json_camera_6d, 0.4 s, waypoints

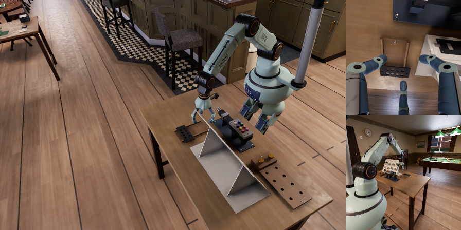R 167 16 1280, 3 76 65, 3 65 -76, 79, tips 0 -48 147, 41 24 147, -41 24 146. Base. Camera 1003, -8 -74 -67
{"arm": {"position": [0.167, 0.016, 1.280], "rotation": [0.999, -0.044, 0.006, 0.033, 0.649, -0.760], "gripper": 0.079, "thumb": [0.000, -0.048, 0.147], "index": [0.041, 0.024, 0.147], "middle": [-0.041, 0.024, 0.146]}, "base": [0.000, 0.000, 0.000]}

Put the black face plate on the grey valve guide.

{"arm": {"position": [0.053, 0.058, 1.333], "rotation": [0.903, -0.333, 0.273, 0.425, 0.588, -0.688], "gripper": 0.080, "thumb": [0.000, -0.048, 0.147], "index": [0.041, 0.024, 0.147], "middle": [-0.041, 0.024, 0.146]}, "base": [0.000, 0.000, 0.000]}
